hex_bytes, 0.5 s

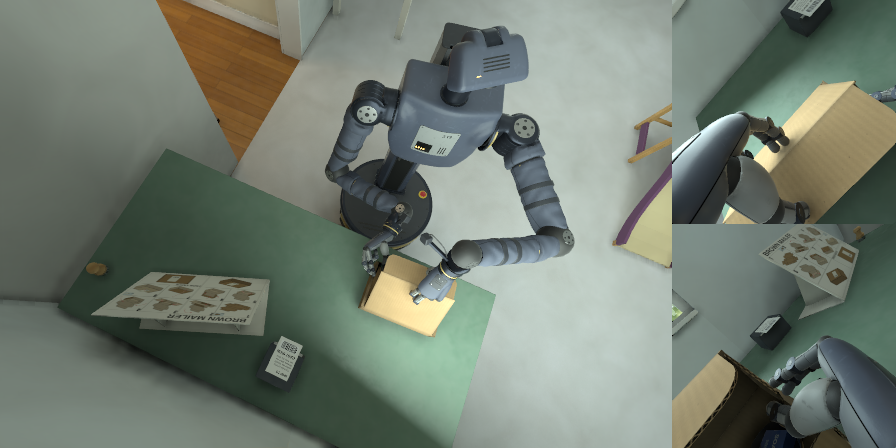R 195 1085 156, 8 23 -97, -100 -1 -8, 14, tips 17 31 124, 25 61 128, 6 60 127, -10 43 56, -22 41 51. L 319 1001 108, 9 99 13, 57 -16 81, 67, tips 15 -6 124, 24 -88 125, 7 -87 125, -10 -41 66, -21 -39 60. Base. Camera 1981, 5 96 28, 100 -5 0

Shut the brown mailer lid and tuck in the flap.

81084060B8008008000007FB6647F98019B27F78049E37F28017F98308067FB830800800800800800800506800800800800800800800800800800800800800800800800800800
